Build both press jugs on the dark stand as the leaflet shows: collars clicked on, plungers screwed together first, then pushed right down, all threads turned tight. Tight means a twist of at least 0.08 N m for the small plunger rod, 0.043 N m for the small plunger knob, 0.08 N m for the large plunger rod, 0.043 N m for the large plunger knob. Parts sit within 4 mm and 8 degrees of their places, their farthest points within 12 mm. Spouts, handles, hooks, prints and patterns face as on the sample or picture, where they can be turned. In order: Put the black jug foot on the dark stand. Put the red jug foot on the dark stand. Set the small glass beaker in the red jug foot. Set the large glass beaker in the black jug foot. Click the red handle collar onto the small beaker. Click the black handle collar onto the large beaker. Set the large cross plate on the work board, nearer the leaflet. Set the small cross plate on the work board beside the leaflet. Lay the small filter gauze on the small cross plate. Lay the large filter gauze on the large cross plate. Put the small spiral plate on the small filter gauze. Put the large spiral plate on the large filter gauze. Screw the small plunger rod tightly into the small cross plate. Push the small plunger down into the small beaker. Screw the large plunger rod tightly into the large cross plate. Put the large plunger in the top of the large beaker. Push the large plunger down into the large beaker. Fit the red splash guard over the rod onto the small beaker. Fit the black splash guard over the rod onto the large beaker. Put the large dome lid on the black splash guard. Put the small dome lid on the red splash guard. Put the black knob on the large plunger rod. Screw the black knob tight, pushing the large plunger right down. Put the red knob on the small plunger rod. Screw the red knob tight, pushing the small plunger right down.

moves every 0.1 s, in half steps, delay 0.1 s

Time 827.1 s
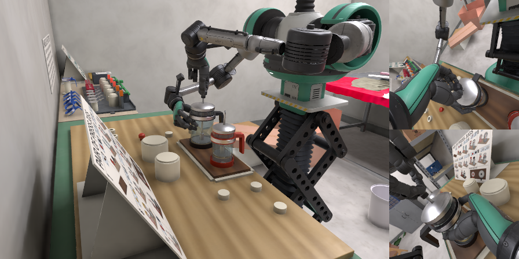C521 R505585492583534456453500411078t514500625i523596627m506591626r490543556l478541551e533564596 L508558492501600500474500403017t520470624i523436625m506440624r490460561l479460555e564515415

L500500500500576500500t491491497r500499497l500499498e458486559
L502500499498546501500t493493498i499506499m500501500l500499498
L500498497498520501500t495494498i499505499r500499498l500499498
Lt496495499r499499498
Lt498496499m501501499r499499499
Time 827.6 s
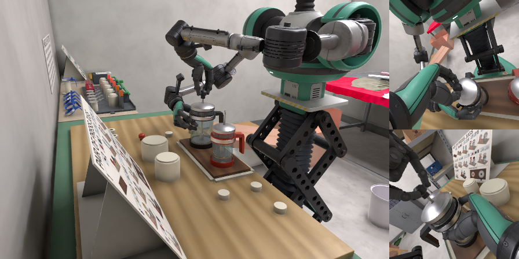C521 R505585492583534456453500412078t514500625i523596627m506591626r490543556l478541551e533564596 L508558492501600500433501426018t515470624i524435626m506439625r490459557l479459552e555514427

Lt499497499i500504499
Lt500498500i500501500m500501500
L501500502497498500500t501500500i500499500m499500500r501500500
L500500500497492500500t500501500m499499500
L500500500500486500500t500501500i500498500m500497500
L500500500501470502500t500502500i500497500m500497500e517498473
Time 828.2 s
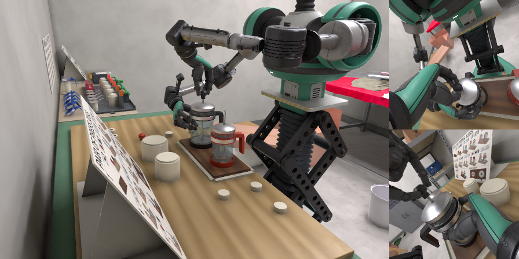C521 R505585492583534456454500411078t514500625i523596627m506591626r490543556l478541551e533563596 L508558492501600499435500424021t515472624i524434626m506438625r491458557l478459551e555513427

L503500500500448500500t500504500i500495500m500495500r500501501l500500501
L503498500500424500500t500505500m500493500r500502503l501502503
L503498500500406500500r499501506l500502505e557488434
L503500497501398502500t500501500i499500499r499500504
L502500499501396502500r500500503e557466447
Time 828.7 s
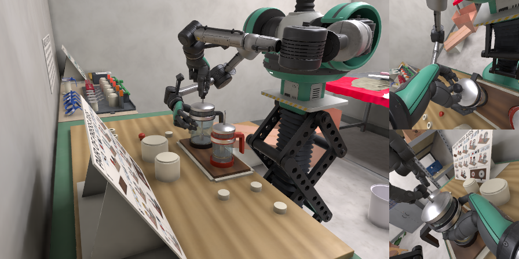C521 R505585492583534457454500411078t514500625i523596627m506591626r490543556l478541551e533563596 L508558492501600499484499401032t515477624i524429626m506430625r491460560l479461554e564513415

L503502500503410500500r500500502l500500502
L501500502503428500500m501500500r500501503
L500502500501456502500r500500502l501500502
L500500500500482500500r500500502l501500502
L500498500500496500500
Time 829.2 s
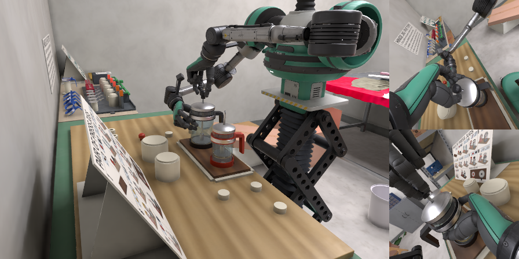C521 R505585492583534457454500411078t514500625i523596627m506591626r490543556l478541551e533563595 L509559492501600500553500415032t515477624i523430625m506429625r490460564l478461558e574505406

hold
Lt500499500m500502500r500500501
Lt500495500i500506500m500505500
Rt502550492 L502500499i500509500
Lt500496500i500504500m500505500
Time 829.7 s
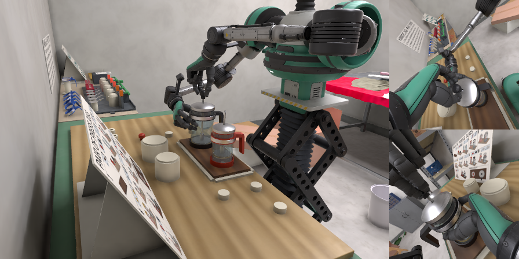C521 R505585492583534457454500411078t514500625i523596627m506591626r490543556l478541551e533563595 L509559492500600500554500416027t515474624i523432625m507433625r490460566l479461559e574505406

Lt500496500i500504500m500505500
L500500500t501496499i500502499m500502499
L500502500t502480493i499510497m499509496r500500498l500500498
L500506500t504466485i498516494m499515492r500500497
L500508500t505463482i497518493m499517491l501500497e497496503
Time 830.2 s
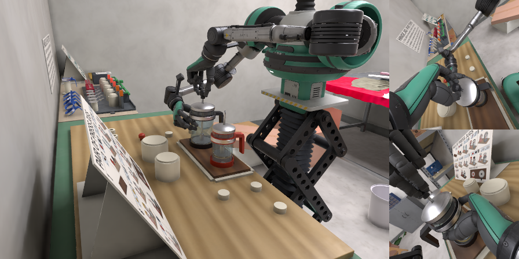C521 R505585492583534457454500411078t514500625i523596627m506591626r490543556l478541551e533563595 L509559492501600500554500416018t515470624i524437625m506437625r490460565l479461558e574505406

L500510500t505464483i497520492m499518491r500500497
L500512500t505465484m499518492r500500497l501499497
L500510500t504467485i497519493m499517492r500500497
L500510500t504470487i497517494m499515494r500500497l500500498
Lt503473489i497515495m499513495r500500497l500500498
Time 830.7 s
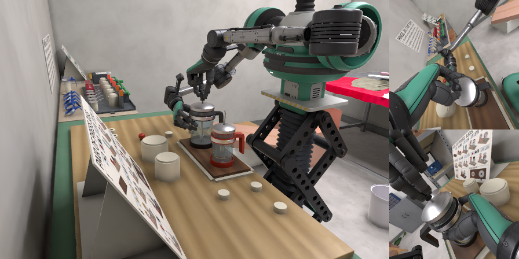C521 R505585492583534457454500411078t515500625i523596627m506591626r490543556l478541551e533563596 L509561492500600501554500416017t515469624i524437625m507437624r491460561l479460554e574505406

L500510500499500498500t503475491i497514496m499512496l500500498
Lt503477492i497513496m499511496r499499498l500499498
Lt503479493i498512496m499510496
Lt503481494i499510497m499508497r500499499l500499499
L503510500500514500500r500499499l500499499
L501508502500530500500t503479493i498510497m500509497
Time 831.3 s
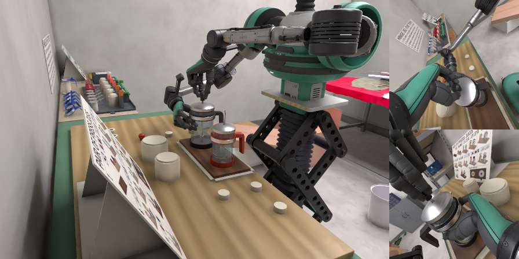C521 R505585492583534457454501411078t515500625i523596627m506591626r490543556l478541551e533563596 L509561492501600500554500416017t515470624i524438625m506438625r490459557l479459552e574505406

L500508500499548498500t502477492i498512496m500509496r500499499
L500510500499560498500t501475491m500509496r500499499
L501510502500568500500t499475491i498513496
L503510500500570500500t496475490m500507497r499498499e464522532
L503510500499570498500t494476491i498514495
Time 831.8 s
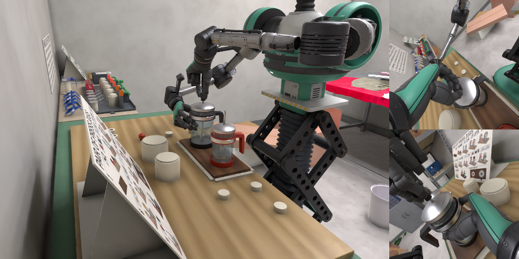C521 R505585493583534456454500411078t515500625i523596627m506591626r490543556l478541551e533563596 L509561492500600500514500401016t521470624i524437625m506440624r490458556l478459551e569511409

L502510499499570498500t491476491m500505498
L502510499500562497500
L502510499502550499500t490476491i498515495m500506498
L502510499500530500500
L502510499499514498500t490475490
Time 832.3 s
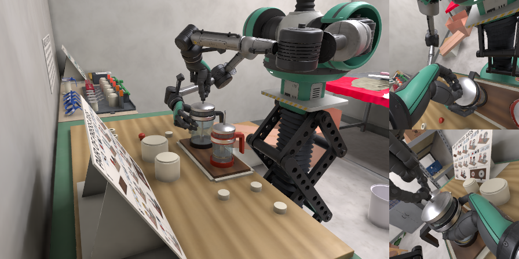C521 R505585493583534456453500412078t515500625i523596627m506591626r490543556l478541551e534563596 L509561492500600500460500408016t521469624i523436625m505440624r490457556l478459551e560515419

hold
hold
Rt500543495i501490501m499483498 L503506500t496480493i499513496
Rt499518501i501496501m499493500 L503502500t497491498i499505499m500503499
Rt500499500i500501500m500501500 Lt500501500i500499500m500499500
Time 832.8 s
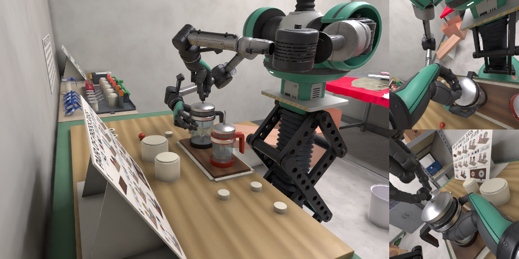C521 R505585492583534456453500412079t515500625i523596627m506591626r490543556l478541551e534563596 L509561492501600500455500411017t518469624i524436625m505439624r490457556l478459551e559515420

hold
Rt500499500i500502499m500502500 Lt500501500i500498500m500498500
Rt500499500m500502500 Lt499502500i500498500m500497500
Rt500497500m500505500r500500501 Lt499504500i500496500m500494500
Rt500494499i501507498m500510499r500499502l500499501 Lt498506500i500494500m501491501r500501502l501502503
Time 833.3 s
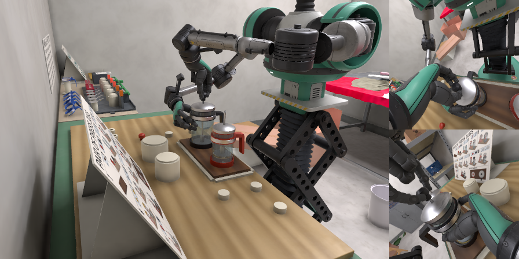C521 R505585492583534456454500411084t515496625i522596627m506594626r490543556l478541551e533563596 L509561492501600500455500411022t519472624i524433625m505437624r490457556l478459551e559515420

Rt500494499i502511497m500509499r500498506l501498505 Lt497505500r500502506l500502505
Rt500496499i503513496r500499504 Li500498500m501497501r500502504l500501504
Ri501508498r500499506 Lr500502506l500500502
Ri500502499m500501500r500499505l501499503 Lr500501505l501500502
Lt499500500
